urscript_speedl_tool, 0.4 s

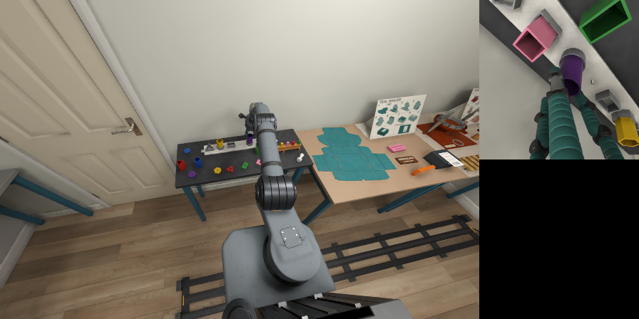R 71 784 843, -7 92 38, 17 38 -91, 49. Base. Head -9 52. Camera 883, 0 79 61, 100 0 0

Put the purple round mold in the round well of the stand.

speedl(in_tool([0.001, 0.009, 0.022, 0.00, 0.00, 0.00]), a=5)
rq_move(180)
set_base([0.000, 0.000, 0.000])
set_head([0.00, 0.00])
